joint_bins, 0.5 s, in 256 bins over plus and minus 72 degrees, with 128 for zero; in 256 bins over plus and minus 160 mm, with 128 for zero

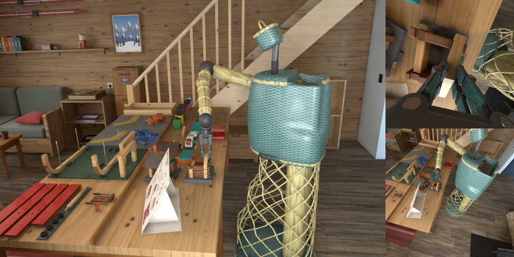R joints 108 -3 64 121 93 58 9, 406 216 147, 1 0 -100, -94 -33 -1, 21. Torso joints 711. Base. Camera -394 1870 951, 45 -83 -32, -89 -46 -4

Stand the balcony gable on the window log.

128 128 128 128 128 128 128 30 128 128 128 128
